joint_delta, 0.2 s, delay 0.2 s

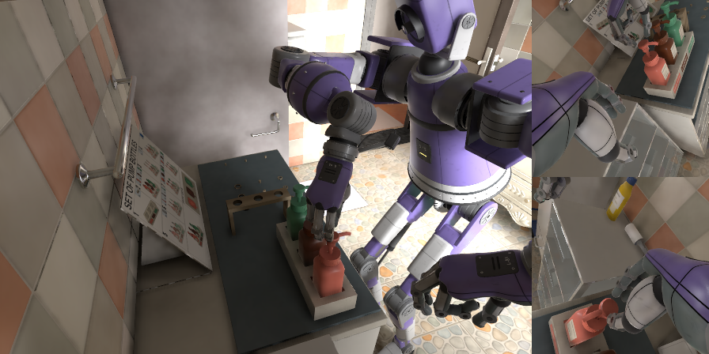R joints 126 4 -92 97 67 -69 65, 468 174 1051, 0 0 -100, 83 56 0, 25, tips 15 27 125, 23 66 126, 7 67 125, -10 40 66. L joints 100 95 -64 103 117 -71 -41, 413 405 1066, 0 0 -100, -68 74 0, 50, tips 15 -14 124, 23 -79 125, 6 -80 125, -10 -40 66. Torso joints 434. Base. Camera 744 548 1497, -30 -76 -57, -92 40 -5

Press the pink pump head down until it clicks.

R500500500500500500500484t500508500i500489499m500492500r500500500 L500500500500500500500499t501500500i500500500m500500500r500500500 B500500500
